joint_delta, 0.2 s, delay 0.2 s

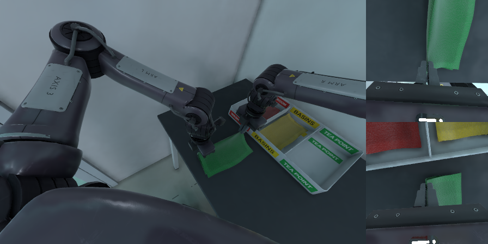R joints 103 21 -119 79 -68 17 13, 553 -127 882, -1 0 -100, -71 -71 0, 3. L joints 104 24 -113 118 -62 -4 137, 395 28 882, 12 -12 -99, -70 -71 0, 3. Torso joints 706. Base. Camera 128 23 1409, 58 19 -79, 31 -95 0

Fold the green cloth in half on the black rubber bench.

R441421487380529506479530 L460534457450542474409530 B500500500
